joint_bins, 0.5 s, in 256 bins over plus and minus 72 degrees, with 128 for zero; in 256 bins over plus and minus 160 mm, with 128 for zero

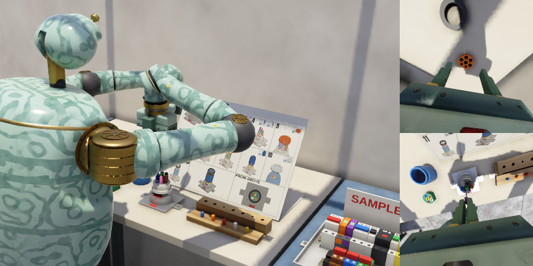R joints 97 17 -74 118 -134 133 40, 365 -30 169, 1 -1 -100, 21 -98 1, 6. L joints 94 26 -82 57 119 -112 14, 638 237 76, 0 1 -100, 80 61 1, 65. Torso joints 278. Base. Camera -456 -1060 748, 64 67 -37, 73 -69 2

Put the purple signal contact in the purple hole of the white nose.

120 127 124 129 121 125 130 9 128 128 128 128 128 128 128 150 128 128 128 128
